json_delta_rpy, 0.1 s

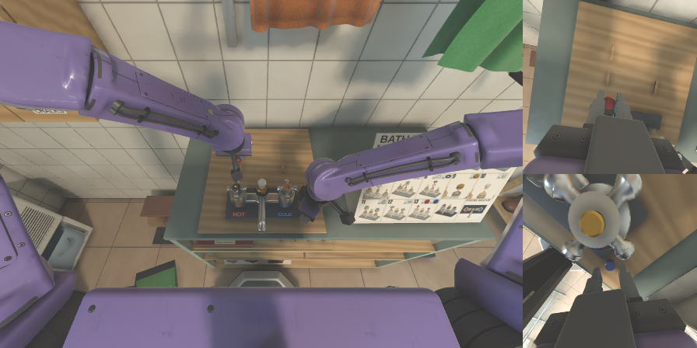R 341 -142 57, 0 0 -100, 82 -57 0, 32. L 498 74 149, 38 0 -92, 0 -100 0, 21. Base. Head 0 57. Camera 120 0 628, 54 0 -84, 0 -100 0

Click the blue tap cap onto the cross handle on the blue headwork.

{"left": {"position": {"x": -18.4, "y": -0.1, "z": 7.8}, "grip": 0.09}}
